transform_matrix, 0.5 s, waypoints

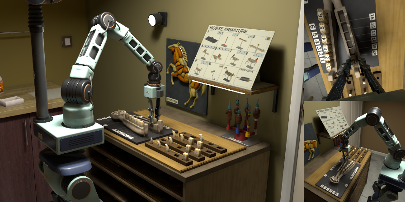R 501 67 99, 0 -1 -100, 99 15 0, 28. Base. Camera -711 -1538 767, 57 77 -27, 80 -60 1
matrix: -0.146 0.989 -0.001 0.501 0.989 0.146 -0.011 0.067 -0.010 -0.003 -1.000 0.099; gripper: 0.028
base: 0.000 0.000 0.000

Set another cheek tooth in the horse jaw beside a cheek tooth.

matrix: -0.147 0.989 -0.002 0.500 0.989 0.147 -0.013 0.061 -0.012 -0.004 -1.000 0.127
